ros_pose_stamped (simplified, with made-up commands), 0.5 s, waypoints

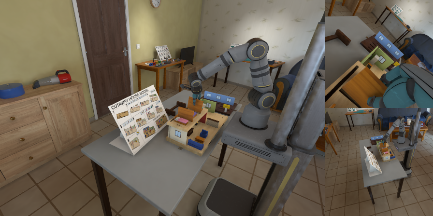R 407 44 182, 7 1 -100, -4 -100 -2, 3, tips 13 29 104, 20 45 106, 5 46 105. Base. Camera 33 959 637, 51 -73 -46, -81 -58 2
pose: {position: {x: 0.4069, y: 0.0440, z: 0.1817}, orientation: {x: -0.999, y: 0.021, z: -0.036, w: 0.008}}
gripper: {position: 0.0034}
thumb: {thumb_x: 0.0131, thumb_y: 0.0294, thumb_z: 0.1044}
index: {index_x: 0.0203, index_y: 0.0450, index_z: 0.1059}
middle: {middle_x: 0.0054, middle_y: 0.0456, middle_z: 0.1049}
base: {forward: 0.0000, left: 0.0000, turn_left: 0.000}

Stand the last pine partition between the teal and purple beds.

pose: {position: {x: 0.4087, y: 0.0427, z: 0.1761}, orientation: {x: -0.999, y: 0.012, z: -0.039, w: 0.012}}
gripper: {position: 0.0000}
thumb: {thumb_x: 0.0154, thumb_y: 0.0414, thumb_z: 0.1004}
index: {index_x: 0.0186, index_y: 0.0380, index_z: 0.1033}
middle: {middle_x: 0.0048, middle_y: 0.0400, middle_z: 0.1021}
base: {forward: 0.0000, left: -0.0001, turn_left: 0.000}
